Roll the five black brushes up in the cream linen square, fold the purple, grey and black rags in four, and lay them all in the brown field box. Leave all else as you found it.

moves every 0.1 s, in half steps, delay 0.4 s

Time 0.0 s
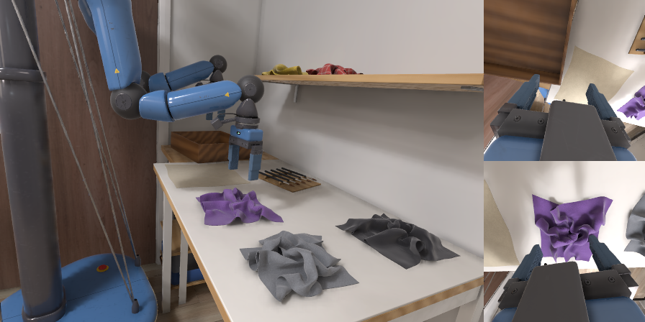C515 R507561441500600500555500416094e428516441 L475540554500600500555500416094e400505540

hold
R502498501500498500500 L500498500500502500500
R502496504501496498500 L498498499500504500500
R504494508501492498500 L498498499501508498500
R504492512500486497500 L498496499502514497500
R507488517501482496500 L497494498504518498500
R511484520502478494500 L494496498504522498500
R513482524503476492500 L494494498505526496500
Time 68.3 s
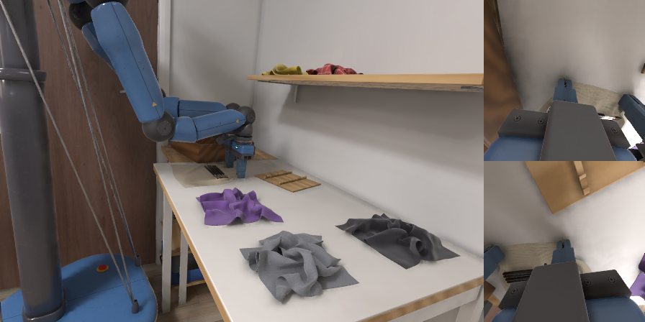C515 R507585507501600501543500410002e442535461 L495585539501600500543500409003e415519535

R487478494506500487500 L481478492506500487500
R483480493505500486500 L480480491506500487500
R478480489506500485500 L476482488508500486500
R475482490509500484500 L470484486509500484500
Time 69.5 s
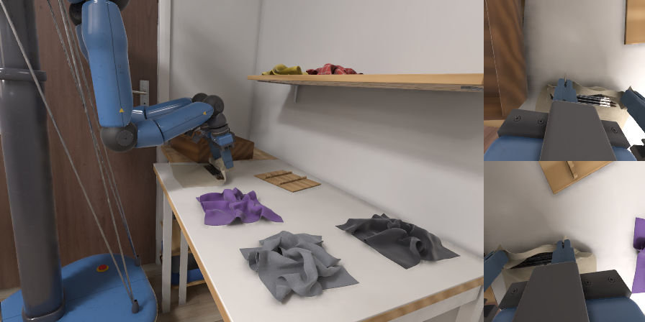C515 R495574502532594515542501409002e419541445 L481574533532594514542499409003e385536529

R476510488509500484500 L475510490509500484500
R478512489508500486500 L478512489506500485500
R478514489508500486500 L478514489505500486500
R478516489506500487500 L478518489506500487500
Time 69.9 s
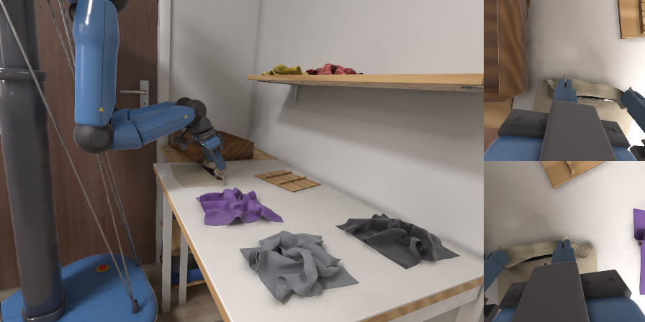C515 R489575499545587521542500409002e407540434 L475576530545587520542499409003e372539529

R480518491505500489500 L480518491505500489500
R483516493504500491500 L483516493504500491500
R487512494503500492500 L489512495503500492500
R491508496502500494500 L492510497503500495500
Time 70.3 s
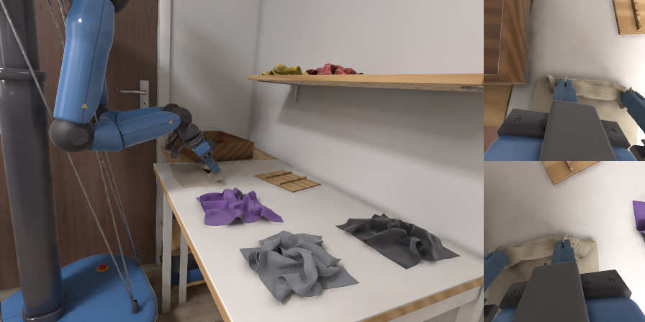C515 R484578496554580526542501409002e398538424 L470578528555580525542500409003e361541530

hold
R500502500
hold
hold
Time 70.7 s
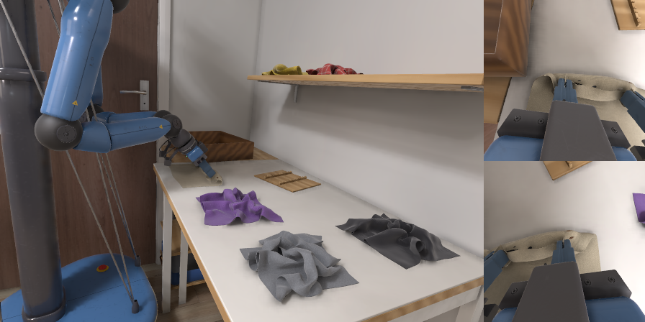C515 R480581495560575528542500409002e394536418 L466581526560575527542499409003e354541531

L500500500500500500500
hold
hold
hold
L500500500
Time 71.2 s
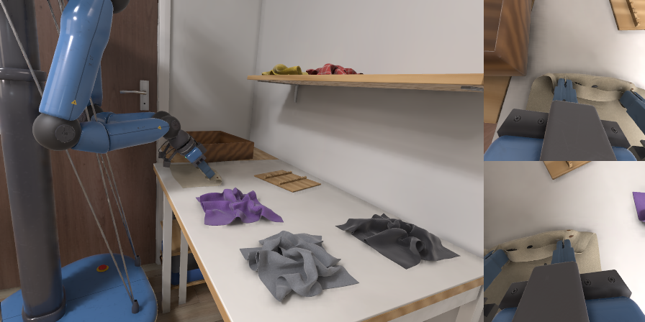C515 R480582495560575528542500409002e394535416 L466581526561574528542500409003e354541531

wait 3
R500500500500500500540 L500500500500500500540
R500500500500500500540 L500500500500500500540
R500500500500500500540 L500500500500500500540
R500500500500500500540 L500500500500500500540
R500500500500500500540 L500500500500500500535
R500500500500500500536
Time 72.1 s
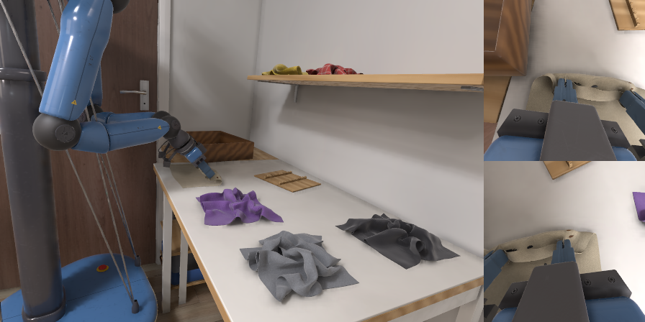C515 R480581495560575528542500409002e394535416 L466581526561574528542500409003e354541531

hold
hold
hold
hold
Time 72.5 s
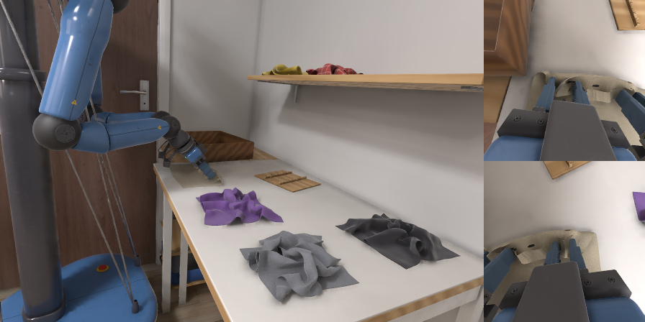C515 R480582495560575528542500409029e394535416 L466581526561574528542500409043e354541532

hold
hold
R495496497 L494498498
R490492493 L487496498499500502500
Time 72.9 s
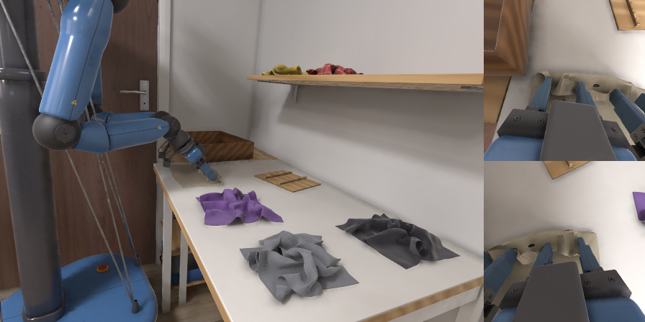C515 R480582495560575528542500409050e394535416 L466581526561574528542500409050e354541532

R484488488 L479490495
R480484486 L477484494
R482486487 L480486493
R487490491 L483490496
R493494495
hold
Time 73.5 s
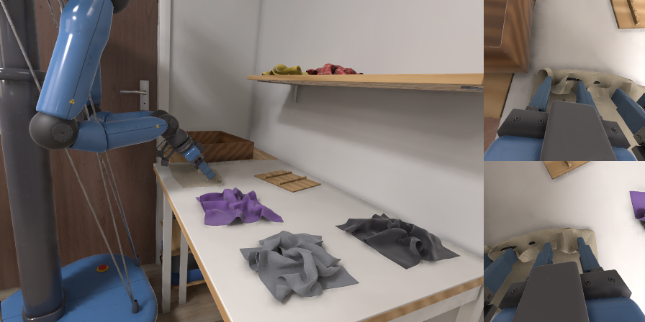C515 R478580493560575528542500409050e393534414 L463580525560575527542499409050e352541532

hold
hold
L500498500
R500490500e500490500 L500490500e500490500
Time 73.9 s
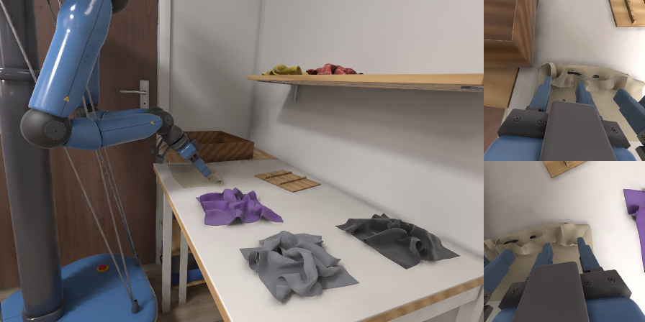C515 R475578491560575528542500409050e391533411 L460578524561575527542500409050e349541533

R500474500e500474500 L500474500e500474500
R500460500e500462500 L500458500e500462500
R500450500e500458500 L500450500e501458498
R500450500e500458500 L500450500e501458498
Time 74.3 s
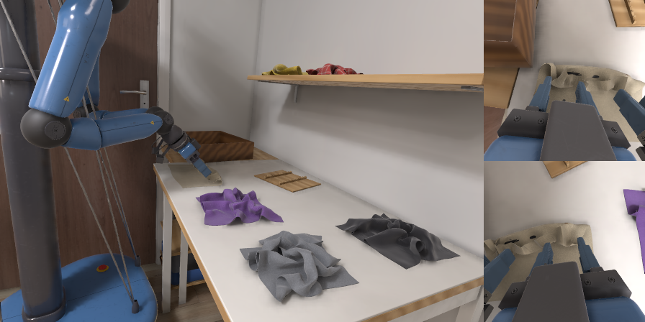C515 R475577491560575528542500409050e391533411 L460578524561575527542500409050e349541533

R500456500e500458500 L500454500e500458500
R500458500e500458500 L500458500e500458500
R500462500e500458500 L500464500e500458500
R500476500e500464500 L500478500e500464500
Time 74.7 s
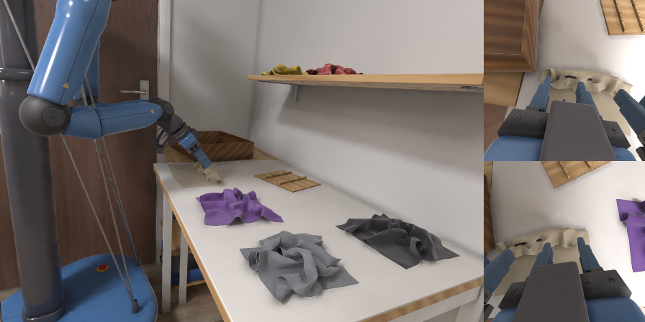C515 R475568491560575528542500409050e391526411 L460568524561575527542499409050e349534533

hold
R500500500
hold
hold
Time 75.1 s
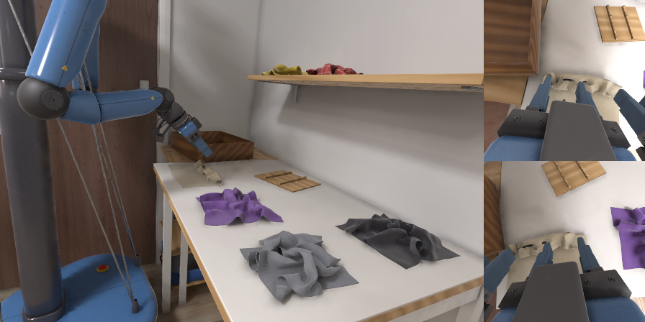C515 R475559491560575528542500409050e391516411 L460559524561575527542499409050e349524533

hold
R500500500499498502516 L500498500502502501516
R500500500497496500500 L500500500502504504500
R503500500494492501500 L502502501503508507500
R504502501490488503500 L503502502504512508500
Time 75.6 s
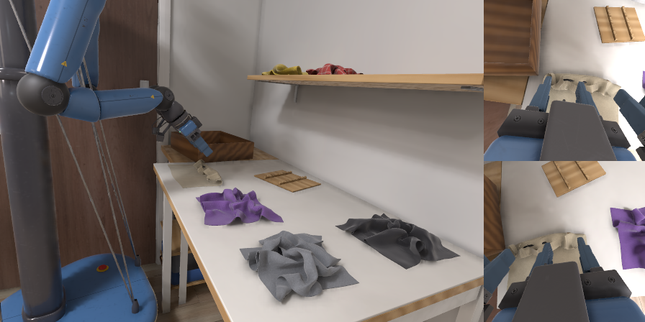C515 R475559491560575528542500409050e391514411 L460559524561575527542500409050e349522533

R507504500488484504500 L502502504505516511500
R506504499487482505500 L502504504505518513500
R506504499484480506500 L505504503507520515500
R507506500482476505500 L505506503507522517500
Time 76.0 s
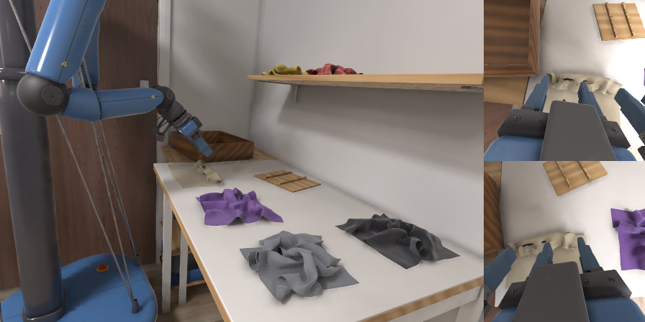C515 R475559491559576529545498411050e391514412 L460559524559576526538502408066e350522533

R508506499481474506500 L504506505509524519500
R508506499481474506500 L505506506509526519500
R508508499479474505500 L505506506508526520500
R507508500478474507500 L505506506508526520500
